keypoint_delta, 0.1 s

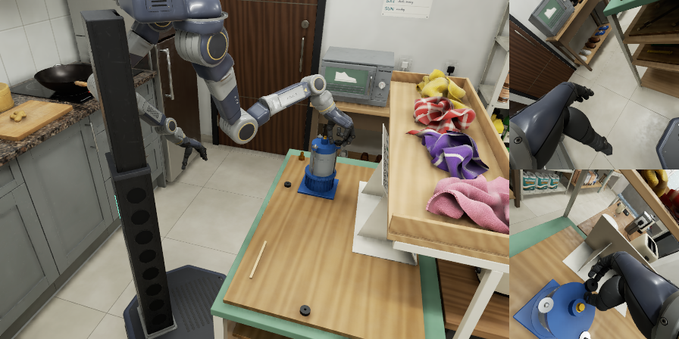R 313 625 1201, -1 100 0, 99 1 -12, 28, tips 15 25 125, 24 69 126, 6 68 126, -9 41 60, -21 39 54. L -252 857 1422, 0 100 0, -72 0 -70, 96, tips 15 12 123, 21 -106 124, 4 -106 125, -13 -107 122, -28 -104 102. Base. Camera 1655, 1 53 85, 100 -2 0

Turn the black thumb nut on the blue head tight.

R500500499500500478503499524t500500500i499499500m500500500r500498503l500500501 L500500500 B500500500
